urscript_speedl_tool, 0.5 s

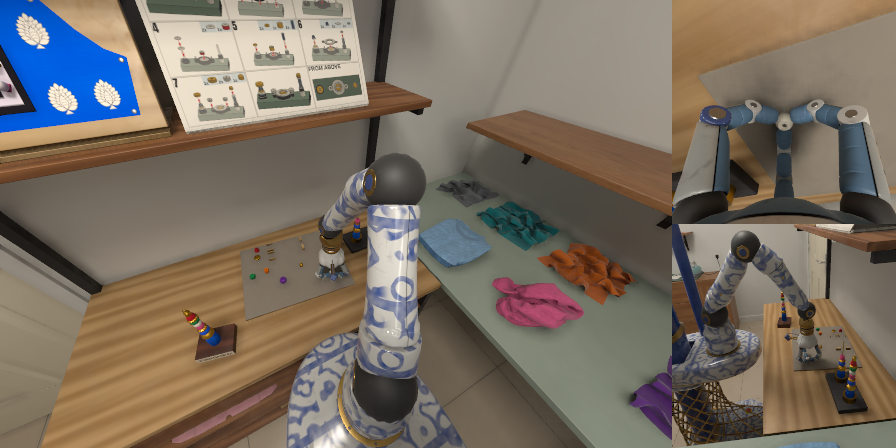R -15 712 472, 0 100 0, -90 0 43, 16, tips 0 -16 133, 14 8 133, -14 8 133. Base. Camera 1501, 0 69 72, 100 0 0

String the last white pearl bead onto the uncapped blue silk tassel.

speedl(in_tool([-0.001, -0.002, -0.029, 0.00, 0.00, 0.00]), a=5)
rq_move(254)
set_thumb([0.000, 0.001, -0.003])
set_index([-0.004, -0.003, -0.005])
set_middle([0.007, -0.004, -0.007])
set_base([0.000, 0.000, 0.000])
